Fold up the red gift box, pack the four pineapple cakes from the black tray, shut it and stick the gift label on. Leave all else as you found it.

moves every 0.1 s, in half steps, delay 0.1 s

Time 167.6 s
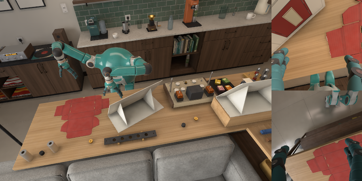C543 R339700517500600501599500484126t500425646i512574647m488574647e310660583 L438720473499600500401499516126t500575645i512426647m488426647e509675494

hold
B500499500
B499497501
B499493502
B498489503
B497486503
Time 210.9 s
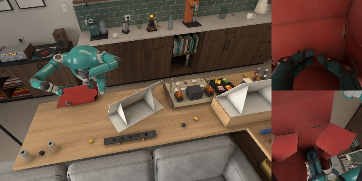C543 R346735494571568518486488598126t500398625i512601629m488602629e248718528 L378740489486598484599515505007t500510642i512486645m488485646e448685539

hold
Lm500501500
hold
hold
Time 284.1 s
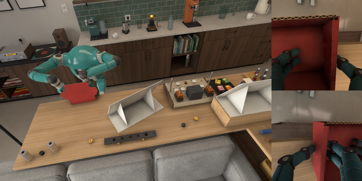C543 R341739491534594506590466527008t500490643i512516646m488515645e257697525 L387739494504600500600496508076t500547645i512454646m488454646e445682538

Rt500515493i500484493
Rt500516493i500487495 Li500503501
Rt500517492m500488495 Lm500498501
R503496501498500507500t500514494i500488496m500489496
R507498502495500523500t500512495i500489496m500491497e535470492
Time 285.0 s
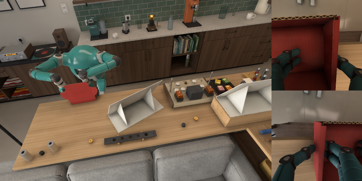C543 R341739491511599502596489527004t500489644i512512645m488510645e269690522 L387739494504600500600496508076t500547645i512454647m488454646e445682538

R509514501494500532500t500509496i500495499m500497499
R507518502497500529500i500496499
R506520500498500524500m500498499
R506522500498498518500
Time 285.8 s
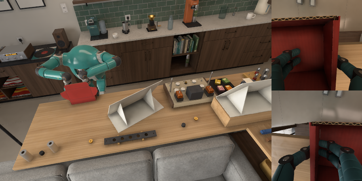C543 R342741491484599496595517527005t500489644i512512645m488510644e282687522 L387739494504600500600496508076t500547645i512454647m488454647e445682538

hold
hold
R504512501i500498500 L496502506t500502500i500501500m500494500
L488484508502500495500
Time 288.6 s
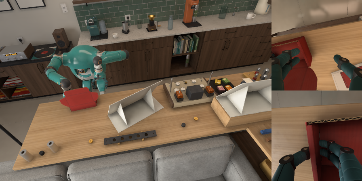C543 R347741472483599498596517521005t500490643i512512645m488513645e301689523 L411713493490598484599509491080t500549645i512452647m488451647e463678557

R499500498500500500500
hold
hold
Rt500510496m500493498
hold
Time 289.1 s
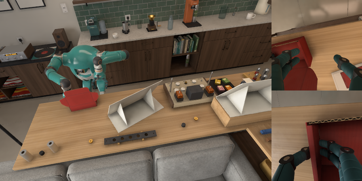C543 R347740471483599498596517521005t500490643i512513646m488513645e301689523 L411713493490598484599509491080t500549645i512452647m488451647e463678557

R500502500t500507497i500497499m500495498 L499498503500508500500t500496500i500505500m500505500
Rt500502499i500499500m500498500 L492494513499536498500
R501500502501498497500t500499500i500501500m500501500 L486488526499564496500t500496500
R499486503503492490500t500498500i500502500m500502500 L484486531499578496500t500497500i500505500m500505500
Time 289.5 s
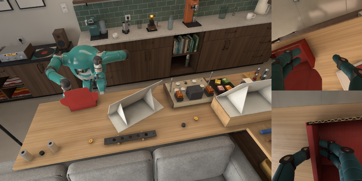C543 R347740471483599498596517521006t500490644i512513646m488514646e301689523 L410712495488598485596508474073t500546645i512456647m488455647e463679557

R498470505503486484500t500497500i500504500m500504500 L485484529497580497500
R498454507503484478500t500495500i500505500m500505500 L483486529496580495500t500499500i500501500m500501500
R501440508504482475500t500485501i500514500m500514501 L484486531498578494500t500493500i500505500m500504500
R500424513503484478500t500477501i500521501m500521501 L484486531498580494500t500497500i500501500m500501500e495492498
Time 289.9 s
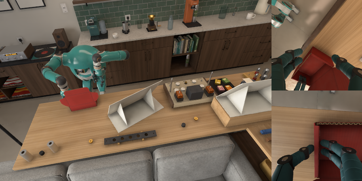C543 R347731473499600500594501533020t500483644i512520646m488520646e292686522 L406708503485599492559503420066t500543645i512460647m488459647e463679557

R499418528500484483500t500477501i500520501m500520501 L483484529499578496500t500495500i500505500m500505500
R500428559497472491500m500513500e446466509 L483484529499576496500t500501500i500499500m500500499
R501444587492460496500t500492500e436470510 L484488527499570496500m500499500
R501452606490452497500e433472513 L490492519499546496500m500498500
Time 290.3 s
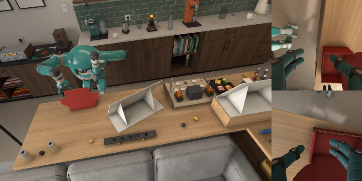C543 R347717482507600499588495548060t500461645i512538647m488538647e285680523 L403705508485599498513500401061t500540645i512462647m488461646e462678556

R502452612489450498500e442472516
R502450614489450498500e455474516
R502454607491452499500e467474516
R499470570494468500500
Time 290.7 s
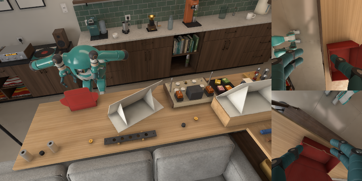C543 R347707505511599492565499576063t500459645i512539647m488540647e272674527 L402704510486599500500500400063t500541645i512461647m488460647e461678555

R499490528
R501500504502498499500
hold
hold
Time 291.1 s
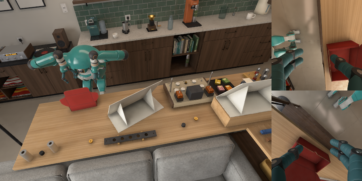C543 R347704512512599492557500582063t500459645i512539647m488540647e270672528 L402705510486599500500500400063t500541645i512461647m488460647e461677555

hold
hold
R500500500 L501498502
hold
hold
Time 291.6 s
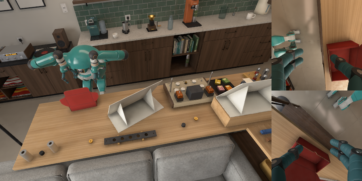C543 R347704512512599492557500582063t500459645i512539647m488540647e270672528 L402704510486599500500500400063t500541645i512461647m488460647e461677555

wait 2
B500501500
B500502500
B500504501
B500506501
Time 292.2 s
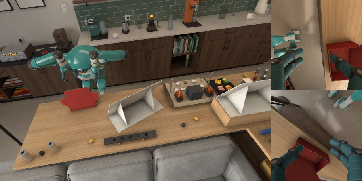C543 R347704512512599492557500582063t500459645i512539647m488540647e271672528 L403704510487599500500500400063t500541645i512461647m488460647e462677555

B500507501
B501508501
B501509501
B501510501
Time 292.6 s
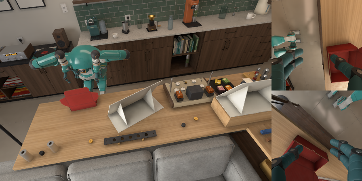C543 R351704512512599492557500582063t500459645i512539647m488540647e273672528 L406704510486599500501500400063t500541645i512461647m488460647e464677555

B500511501
B500513502
L500500500 B501514502
B501516502
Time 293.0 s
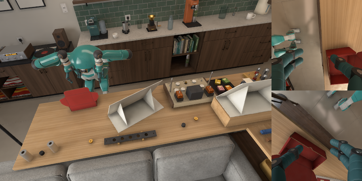C543 R357704512512599492556500583063t500459645i512539647m488540647e280672527 L413704510486599500501500400063t500541645i512461647m488460647e471677556

B501517502
B501518502
B501519503
B501521503
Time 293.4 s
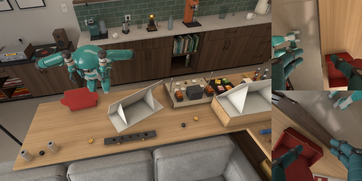C543 R364704511512599492556500583063t500459645i512539647m488540647e286672526 L420704510487599500502500400063t500541645i512461647m488460647e477677556

B501522503
B501523503
B501523503
B501525503
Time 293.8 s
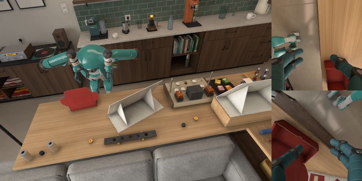C543 R377704511512599492555500584063t500459645i512539647m488540647e299672525 L432704511486599499503500400063t500541645i512461647m488460647e490677557

B501526503
B501527503
B501528504
B501529504
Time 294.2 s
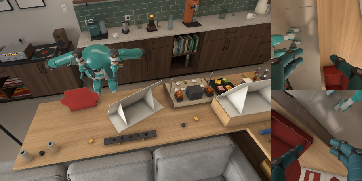C543 R388704511512599492554500584063t500459645i512539647m488540647e309672525 L443704511486599499504500400063t500541645i512461647m488460647e499677558

B501530504
B502531504
B502532504
B501533504
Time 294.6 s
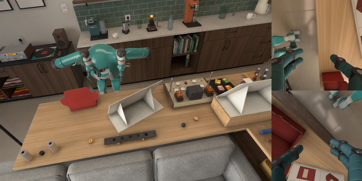C543 R404704511512599492553500585063t500459645i512539647m488540647e327672523 L460704512487599499505500400063t500541645i512461647m488460647e516677560

B501533504
B502534504
B502535505
B501537505
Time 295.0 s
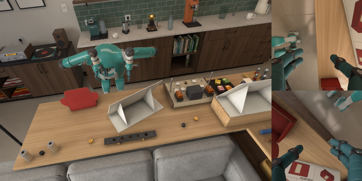C543 R418704511512599492552500585063t500459645i512539647m488540647e338672523 L473704513487599499506500400063t500541645i512461647m488460647e528677561

B501537505
B502537504
B502537505
B502539505
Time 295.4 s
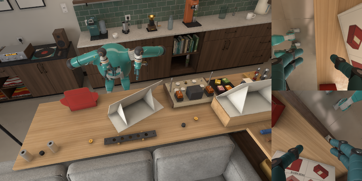C543 R438704512512599493551500586063t500459645i512539647m488540647e360672522 L493704514487599499508500400063t500541645i512461647m488460647e549677563

B502539505
B502539505
R500500500 B501540505
B501540505
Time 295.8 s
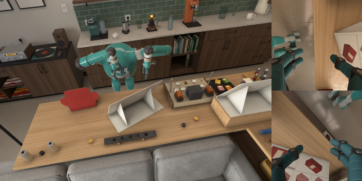C543 R457704512512599493549500587063t500459645i512539647m488540647e379672522 L512704516487599499509500400063t500541645i512461647m488460647e567677566

B502541505
B502541505
B502541505
B502541506
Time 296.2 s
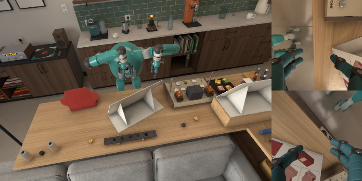C543 R476704513512599493548500588063t500459645i512539647m488540647e398672522 L532704518487599498511500401063t500541645i512461647m488460647e585677569

B502542506
B502542505
B502542505
B501541505
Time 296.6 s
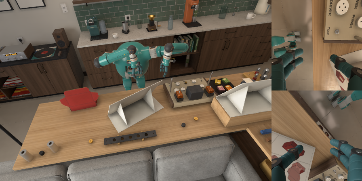C543 R494704515512599493547500588063t500459645i512539647m488540647e413672522 L549704520487599498512500401063t500541645i512461647m488460647e600677571

B501541505
B502541505
B502542506
B502542506
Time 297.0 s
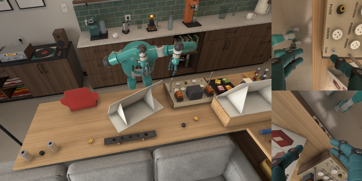C543 R516704517513599494545500589063t500459645i512539647m488540647e438672522 L571704523487599498514500401063t500541645i512461647m488460647e623677576

B502541505
B502541505
B502541505
B501541506
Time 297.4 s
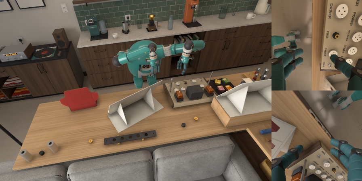C543 R536704519513599494544500590063t500459645i512539647m488540647e457672523 L590704526487599498516500401063t500541645i512461647m488460647e642677579

B501541505
B502540505
B502539505
B502539505
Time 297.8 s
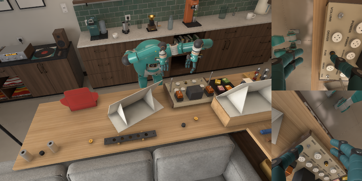C543 R552704521513599494542500591063t500459645i512539647m488540647e471672524 L607704529487599497517500401063t500541645i512461647m488460647e655677582

B502539505
B502538505
B501538505
B501537505
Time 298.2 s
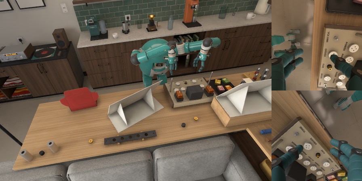C543 R570704523513599494541500591063t500459645i512539647m488540647e490672525 L625704532487599497518500402063t500541645i512461647m488460647e673677586

B501537505
B502535504
B502535504
B502534504
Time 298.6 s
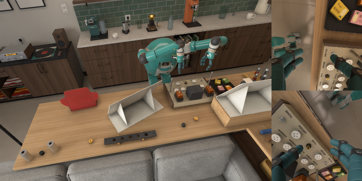C543 R587704526513599494540500592063t500459645i512539647m488540647e507672527 L642704535487599497520500402063t500541645i512461647m488460647e689677591

B501534505
B501532505
B501532504
B502530503
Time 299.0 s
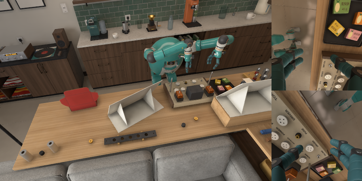C543 R605704529513599494538500592063t500459645i512539647m488540647e526672529 L659704539487599497521500402063t500541645i512461647m488460647e707677596

B502530504
B501528504
B501528504
B501527503
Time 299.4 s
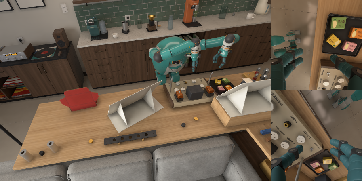C543 R618704532513599495537500593063t500459645i512539647m488540647e540672530 L673704542487599497522500403063t500541645i512461647m488460647e720677599

B501526503
B501524503
B501523503
B501522503
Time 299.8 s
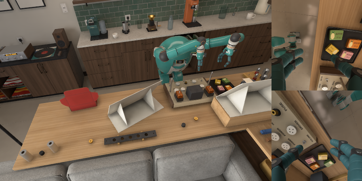C543 R630704534513599495537500593063t500459645i512539647m488540647e551672532 L684704545487599497523500403063t500541645i512461647m488460647e731677602

B501522503
B501520503
B501519502
B501517502
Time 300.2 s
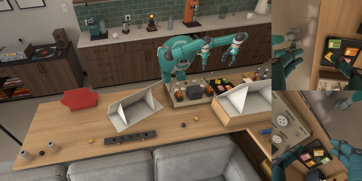C543 R639704535513599495536500593063t500459645i512539647m488540647e559672533 L693704547487599497524500403063t500541645i512461647m488460647e738677604

B501516502
B501515502
B501514502
B500512502
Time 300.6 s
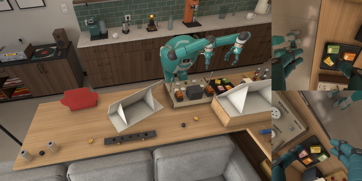C543 R647704537513599495535500594063t500459645i512539647m488540647e568672534 L701704549487599496525500403063t500541645i512461647m488460647e747677607

B500511501
B500510501
B501509501
B501507501
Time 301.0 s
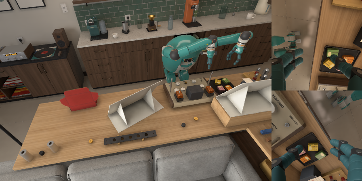C543 R651704538513599495535500594063t500459645i512539647m488540647e572672535 L705704550487599496525500403063t500541645i512461647m488460647e750677608

B500506501
B500504501
B500503500
hold
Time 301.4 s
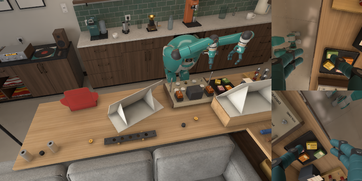C543 R653704539513599495535500594063t500459645i512539647m488540647e575672535 L707704551487599496525500403063t500541645i512461647m488460647e753677609

hold
hold
R528516477 L483508459
R556536455500502500500 L471516419500502500500
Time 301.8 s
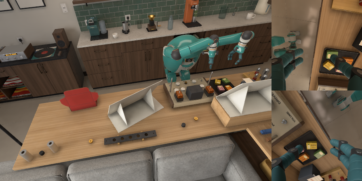C543 R654704538513599495535500594063t500459645i512539647m488540647e575672535 L707704550487599496525500403063t500541645i512461647m488460647e753677609

R565552445 L466522399
R562556446 L465522400
R558558454 L464524405
R551560459498502501500 L465526406497502499500
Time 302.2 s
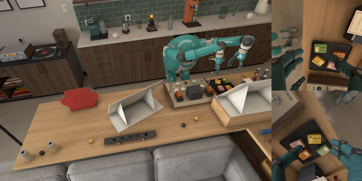C543 R668715527513599496535499594063t500459645i512539647m488540647e587678535 L700709529487599497524501403063t500541645i512461647m488460647e744678592

R533540473 L466532404
R511514490 L467538406498502501500
L465540408
R498500501499500498500 L467536414497502499500
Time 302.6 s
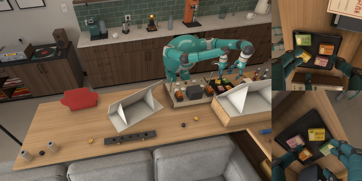C543 R673722523512599495536500593063t500459645i512539647m488540647e594682535 L691717506486599498523501403063t500541645i512461647m488460647e726682573

L481522445
hold
hold
hold
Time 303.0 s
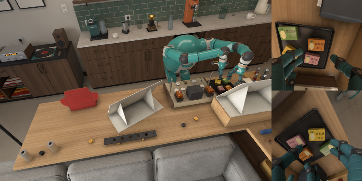C543 R673722523513599495536500593063t500459645i512539647m488540647e593682535 L689720499487599497522500402063t500541645i512461647m488460647e719684569

R500524500e495502498 L497526499
R500548500e489516493 L497552499500502500500
R500558500 L500564500500504500500
R498554501 L501560502e519524506
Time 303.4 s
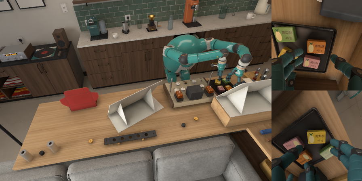C543 R673730523513599495536500593063t500459645i512539647m488540647e592686533 L689729499487599497521500402063t500541645i512461647m488460647e722688569

R498544501 L499546503e511512502
R497536499 L499532503e510512503
R497524492 L500524500
R495512487 L500522500
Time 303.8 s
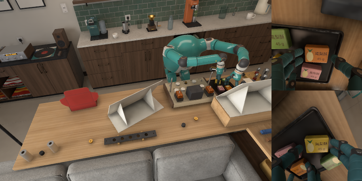C543 R673737522513599495536500593063t500459645i512539647m488540647e591689532 L689736499487599497521500402063t500541645i512461647m488460647e724691570

R496516489 L500518500
R497516492
R499510498 L500500500
R500504500
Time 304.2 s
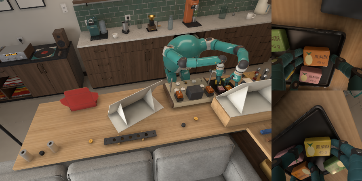C543 R672740521513599495536500593063t500459645i512539647m488540647e590691532 L689739499487599497520500402063t500541645i512461647m488460647e724692570

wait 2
Rt500505500i500495500m500495500 Lt500495500i500505500m500505500
hold
Rt500505500m500495500 Lt500495500i500505500m500505500
Rt500505500i500495500m500495500 Lt500495500i500505500m500505500
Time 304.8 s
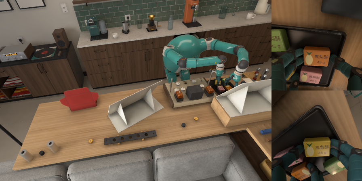C543 R672740521513599495536500593056t500463645i512537647m488536647e590691532 L689739500487599497520500402056t500537645i512464647m488464647e725692570

Rt500499500i500495500m500500499 Lt500499500i500501500m500501500
Rt500501500i500499500m500499500 Lt500496499i500503499m500503499
Rt500504499i500497499m500497499 Lt500492499i500506499m500506499
Rt500509499i500495499m500494500 Lt500490499i500507499m500507499
Rt500510498i500493499m500493499 Li500507499
Rm500493499 Lt500491498i500508499m500507499
Rt500509498i500492499m500492499
Rt500509499
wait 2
R500464500 L500468500
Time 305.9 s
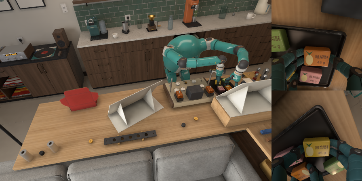C543 R672741521513599495536500593053t500465645i512536647m488535646e590691532 L689739499487599497520500402054t500536645i512465647m488465646e725692570

R498426501500502500500 L500434500
R493402505500504500500 L499412503
R482404509500512500500 L499414509500492500500
R447422519500536500500e455450505 L501430532500470500500
